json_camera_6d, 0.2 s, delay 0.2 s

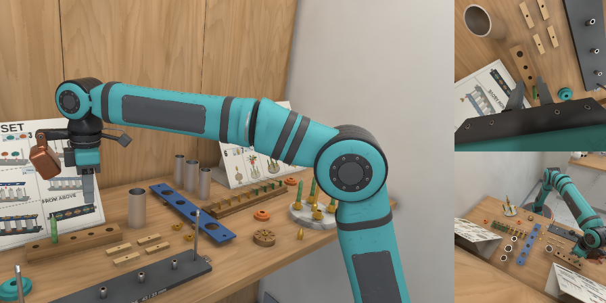R -321 99 806, -8 94 32, 43 32 -84, 26. Camera 517, 8 -94 -32
{"arm": {"position": [-0.321, 0.099, 0.806], "rotation": [0.900, -0.072, 0.430, 0.429, 0.321, -0.844], "gripper": 0.026}}

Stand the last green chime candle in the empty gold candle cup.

{"arm": {"position": [-0.392, 0.119, 0.781], "rotation": [0.845, -0.101, 0.526, 0.529, 0.311, -0.790], "gripper": 0.026}}
